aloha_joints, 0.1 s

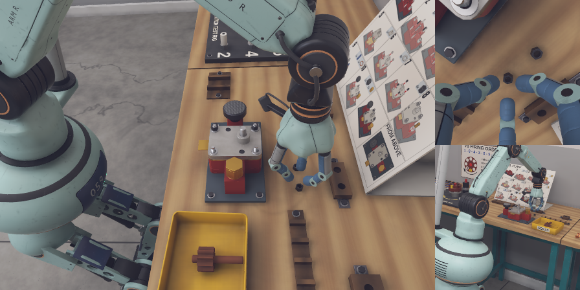R joints 6 25 89 2 54 -28, 518 -52 867, 1 1 -100, 93 36 1, 21, tips 0 -18 147, 16 9 147, -16 9 146. Torso joints 162. Base. Camera 467 -460 1359, -16 67 -72, 98 17 -7
[0.103, 0.443, 1.550, 0.035, 0.950, -0.491, 0.15, 0.000, -0.018, 0.147, 0.016, 0.009, 0.147, -0.016, 0.009, 0.146, 0.162, 0.000, 0.000, 0.000]

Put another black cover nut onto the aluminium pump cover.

[0.104, 0.463, 1.548, 0.036, 0.935, -0.642, 0.15, 0.000, -0.018, 0.147, 0.016, 0.009, 0.147, -0.016, 0.010, 0.146, 0.162, 0.000, 0.000, 0.000]
